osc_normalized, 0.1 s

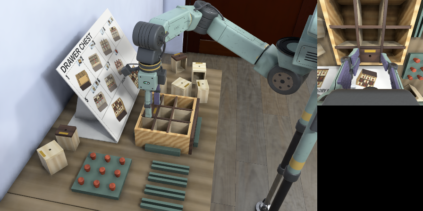R 580 326 94, -1 0 -100, -29 96 1, 55. Base. Camera 211 954 720, 36 -67 -65, -88 -48 0

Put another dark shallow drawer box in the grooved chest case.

[0.000, 0.000, 0.000, 0.000, 0.000, 0.000, -0.10, 0.000, 0.000, 0.000]
